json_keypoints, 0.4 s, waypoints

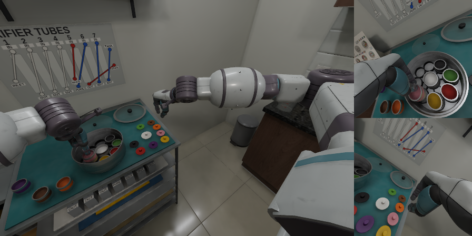R 693 -359 1000, 24 0 -97, 97 -2 24, 3, tips 21 41 153, 24 75 155, 8 54 93. L 729 4 955, -10 -3 -99, -97 -24 10, 0, tips 21 -47 153, 25 -64 155, 9 -56 79. Base. Camera 197 -55 1420, 60 -50 -62, -64 -77 0
{"right": {"points": [664.5, -358.9, 1116.6, 682.1, -358.9, 997.4, 704.6, -359.3, 1002.9], "thumb": [21.2, 40.9, 153.4], "index": [24.1, 75.1, 155.5], "middle": [8.4, 54.1, 92.8]}, "left": {"points": [740.7, 7.6, 1074.1, 718.9, 1.9, 955.8, 738.2, 6.7, 953.7], "thumb": [21.2, -46.7, 153.4], "index": [25.0, -64.2, 155.0], "middle": [8.9, -56.3, 78.9]}, "base": [0.0, 0.0, 0.000]}

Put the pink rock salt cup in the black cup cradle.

{"right": {"points": [664.3, -358.9, 1116.5, 682.0, -358.8, 997.2, 704.4, -359.3, 1002.8], "thumb": [21.5, 41.1, 153.4], "index": [24.1, 75.9, 155.5], "middle": [8.4, 53.8, 92.2]}, "left": {"points": [740.4, 9.4, 1070.1, 718.7, 3.5, 951.8, 738.0, 8.3, 949.7], "thumb": [22.3, -58.6, 149.5], "index": [26.7, -53.4, 151.6], "middle": [8.9, -56.4, 78.9]}, "base": [0.0, 0.1, 0.000]}
